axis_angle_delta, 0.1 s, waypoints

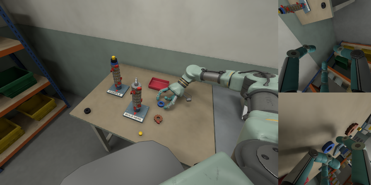R 453 -341 7, -6 69 -72, -6 72 69, 60, tips 0 28 102, 38 22 147, -37 22 147. L 504 345 312, 62 -36 -70, -61 35 -71, 56, tips 0 36 147, 31 -18 146, -31 -18 147. Base. Head -22 45. Camera 100 -31 550, 65 -27 -71, -38 -93 0

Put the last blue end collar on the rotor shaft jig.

right position: -0.1 0.0 -0.3; rotation: -0.86 -0.50 0.07 0.2; gripper: 6.0; thumb: 0.0 0.0 -0.1; index: 0.0 0.0 0.0; middle: -0.1 0.1 0.1
left position: 0.0 0.1 0.0; rotation: 0.17 0.77 0.62 0.8; gripper: 5.6; thumb: 0.0 0.0 0.0; index: 0.0 0.0 0.0; middle: 0.1 0.0 0.0
base: 0.0 0.0 0.0
head: 0.2 0.0
